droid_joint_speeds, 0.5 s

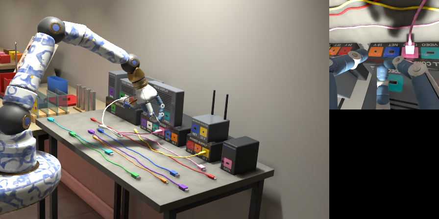R joints -33 30 -41 97 5 36 -53, 624 -46 107, 39 -28 -88, 64 77 4, 17, tips 0 -36 146, 7 5 146, -5 0 144. Torso joints 413. Base. Camera -424 -1419 653, 59 75 -28, 80 -60 6

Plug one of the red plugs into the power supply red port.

[0.39, 0.22, -0.05, -0.16, 0.10, 0.06, 0.12, 0.90, 0.000, 0.000, 0.000, 0.000, 0.000, 0.000, 0.000, 0.000, 0.000, 0.000, 0.000, 0.000, 0.000]
